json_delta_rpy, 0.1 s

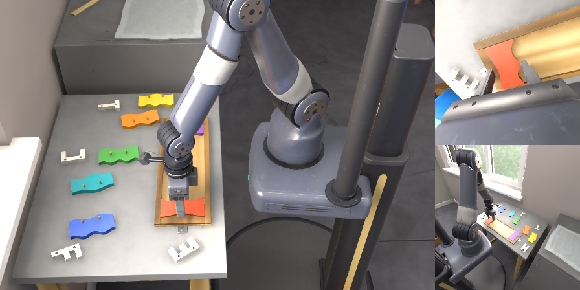R 343 186 885, 0 0 -100, 11 -99 0, 60. Base. Camera 174 1018 1921, 6 -71 -70, -100 -9 0

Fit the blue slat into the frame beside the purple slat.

{"arm": {"position": {"x": 14.8, "y": 4.2, "z": 8.9}, "rotation": {"roll": 0.0, "pitch": 0.0, "yaw": -3.4}}}
